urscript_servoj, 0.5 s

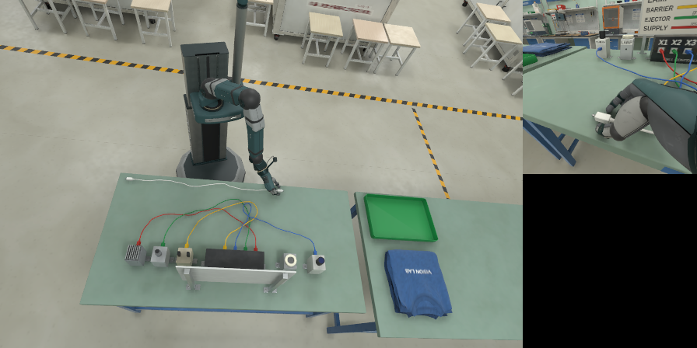R joints -23 53 115 -42 57, 588 266 834, 22 64 -73, 95 -32 0, 17, tips 16 24 124, 15 69 125, 6 43 74. Torso joints 660. Base. Camera 1207 -237 2248, -45 26 -85, 30 95 14
servoj([-0.4055, 0.9316, 2.0017, -0.7360, 0.9925])
rq_move(210)
set_thumb([0.016, 0.024, 0.124])
set_index([0.015, 0.069, 0.125])
set_middle([0.006, 0.043, 0.074])
set_torso([0.660])
set_base([0.000, 0.000, 0.0000])

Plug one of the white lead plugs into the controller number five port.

servoj([-0.4061, 0.9326, 2.0011, -0.7357, 0.9925])
rq_move(239)
set_thumb([0.015, 0.031, 0.124])
set_index([0.015, 0.061, 0.125])
set_base([0.000, 0.000, -0.0001])
